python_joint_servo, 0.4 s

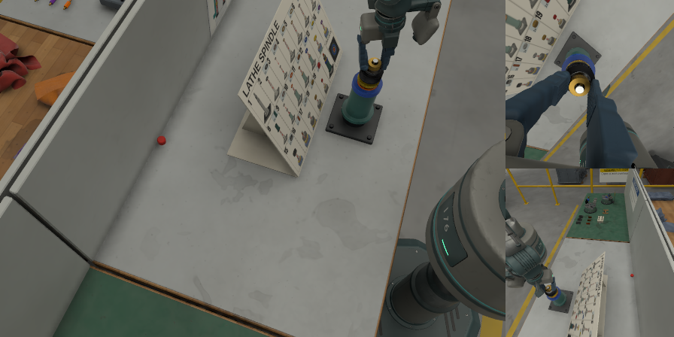R joints 55 35 113 -11 36 -138, 285 -410 253, -14 0 -99, -99 -4 14, 33. Torso joints 344. Base. Camera 591 341 1116, 0 -46 -89, -100 -2 1
arm.servo_j([0.958, 0.616, 1.972, -0.189, 0.637, -2.408])
arm.gripper.move(0.033)
torso.move(0.344)
base.move(0.000, 0.000, 0.000)

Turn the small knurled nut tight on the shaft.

arm.servo_j([0.962, 0.617, 1.967, -0.151, 0.660, -2.179])
arm.gripper.move(0.025)
